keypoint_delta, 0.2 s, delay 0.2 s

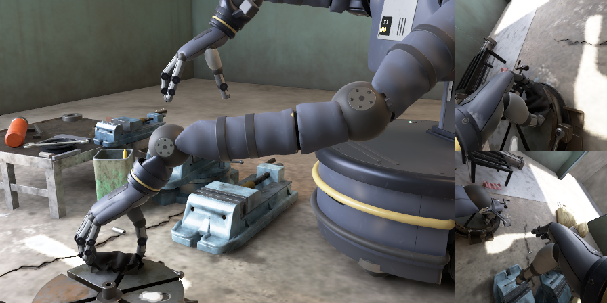R -62 159 931, 0 100 0, -98 0 -21, 96, tips 15 -12 123, 21 106 124, 4 106 125, -13 107 122, -28 104 102. L -200 406 738, 0 100 0, 99 0 13, 71, tips 15 -4 124, 21 -90 126, 4 -90 125, -12 -90 122, -28 -92 108. Camera 553, 0 29 96, 100 0 0

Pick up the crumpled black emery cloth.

R500500500 L500503500495499500505499501t500496500i500504500m500504500r500504500l500505501
